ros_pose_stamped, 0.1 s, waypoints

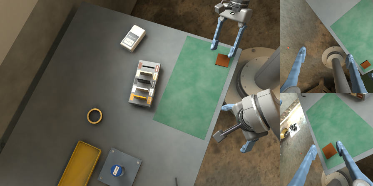R 403 -33 67, 43 55 -71, 48 -81 -33, 62. L 504 260 155, 0 0 -100, 0 -100 0, 124. Camera 724 305 962, 4 -31 -95, -94 31 -14
right_pose: {position: {x: 0.4034, y: -0.0334, z: 0.0672}, orientation: {x: -0.906, y: -0.187, z: -0.291, w: 0.245}}
right_gripper: {position: 0.0617}
left_pose: {position: {x: 0.5042, y: 0.2597, z: 0.1548}, orientation: {x: 1.000, y: 0.000, z: 0.000, w: 0.000}}
left_gripper: {position: 0.1240}

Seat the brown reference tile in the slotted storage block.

right_pose: {position: {x: 0.3949, y: -0.0295, z: 0.0505}, orientation: {x: -0.871, y: -0.309, z: -0.321, w: 0.208}}
